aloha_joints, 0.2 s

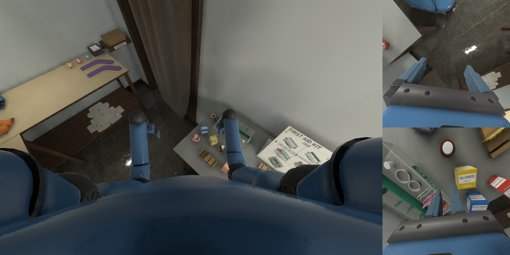R joints 2 8 88 0 -95 -18, 486 -232 110, 1 0 -100, -27 96 -1, 22. L joints 5 0 112 0 -110 -5, 435 247 196, 4 1 -100, 0 100 1, 94. Torso joints 831. Base. Camera 94 -2 938, 47 -1 -88, -3 -100 0
[0.084, 0.008, 1.951, -0.004, -1.921, -0.086, 1.00, 0.039, 0.134, 1.530, -0.003, -1.657, -0.309, 0.23, 0.831, 0.000, 0.000, 0.000]

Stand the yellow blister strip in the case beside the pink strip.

[0.084, 0.008, 1.951, -0.004, -1.921, -0.086, 1.00, -0.014, 0.063, 1.619, -0.003, -1.684, -0.631, 0.23, 0.831, 0.000, 0.000, 0.000]
